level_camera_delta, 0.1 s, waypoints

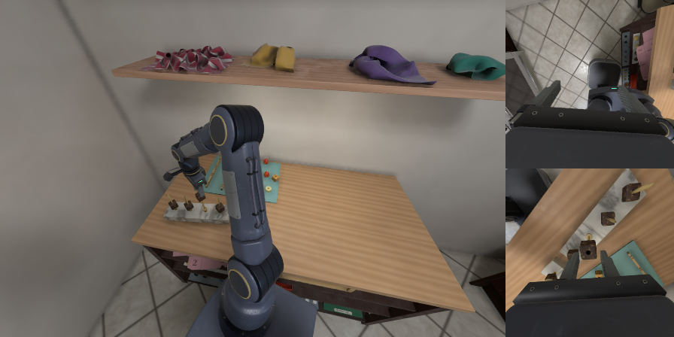R -236 582 473, 0 100 0, -68 0 73, 40. L -466 292 -131, 0 100 0, 44 0 90, 110. Base. Head -64 43. Camera 1577, 0 69 73, 100 0 0

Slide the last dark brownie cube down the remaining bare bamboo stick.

R500500500500500501473 L500500500500500500500 B500500500 E502500
